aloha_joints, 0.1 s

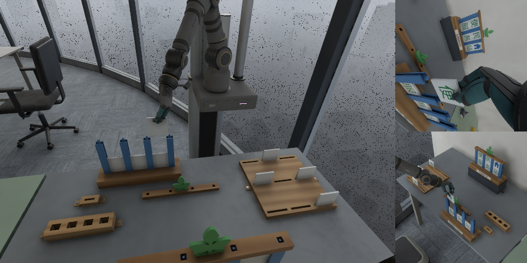R joints 66 14 28 119 -16 3 -36, 435 -298 256, 1 -50 -87, 100 1 1, 1, tips 14 30 105, 19 44 105, 4 43 105. Torso joints 586. Base. Camera 1049 -266 625, -81 14 -57, 16 99 2
[1.144, 0.242, 0.496, 2.080, -0.279, 0.044, -0.627, 0.01, 0.014, 0.030, 0.105, 0.019, 0.044, 0.105, 0.004, 0.043, 0.105, 0.586, 0.000, 0.000, 0.000]

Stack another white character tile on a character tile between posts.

[1.200, 0.256, 0.553, 2.084, -0.294, 0.031, -0.663, 0.00, 0.015, 0.042, 0.100, 0.018, 0.037, 0.102, 0.004, 0.039, 0.103, 0.586, 0.000, 0.000, 0.000]
